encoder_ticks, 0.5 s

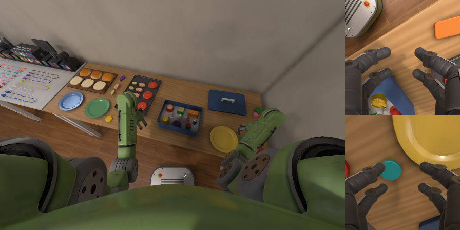R joints 46 5 19 82 130 135 35, 372 -496 67, 0 1 -100, 66 75 1, 49, tips 19 -33 147, 18 33 147, -18 33 147, -18 -33 147. L joints 3 -19 46 87 117 151 -22, 429 217 123, 0 0 -100, 72 69 0, 34, tips 19 25 147, 18 -25 146, -18 -25 147, -18 25 146. Torso joints 751. Base. Head 0 60. Camera 99 -1 820, 49 0 -87, 0 -100 0
2571,2101,2268,2981,3525,3588,2447,49,19,-33,147,18,33,147,-18,33,147,-18,-33,147,2085,1835,2568,3037,3384,3766,1794,34,19,25,147,18,-25,146,-18,-25,147,-18,25,146,751,0,0,2048,2049,2734

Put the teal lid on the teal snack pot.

2611,2144,2242,2941,3552,3537,2458,49,19,-32,147,18,33,147,-18,33,147,-18,-33,147,2085,1835,2568,3037,3383,3766,1794,34,19,24,147,18,-25,146,-18,-25,147,-18,25,146,751,0,0,2048,2049,2734
